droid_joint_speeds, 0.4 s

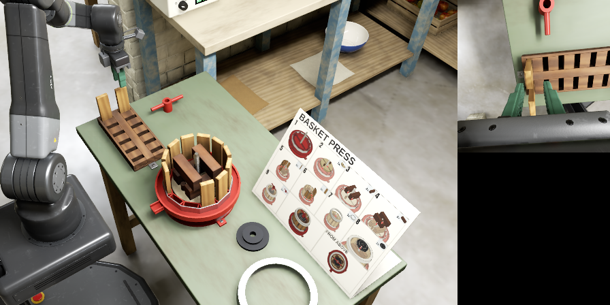R joints -49 39 88 0 54 50, 431 329 169, 0 -1 -100, -1 -100 1, 30. Torso joints 480. Base. Camera -5 -865 1210, 39 54 -75, 82 -58 1

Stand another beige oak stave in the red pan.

[-0.02, 0.04, -0.04, 0.02, -0.02, 0.00, 0.73, 0.000, 0.000, 0.000, 0.000]
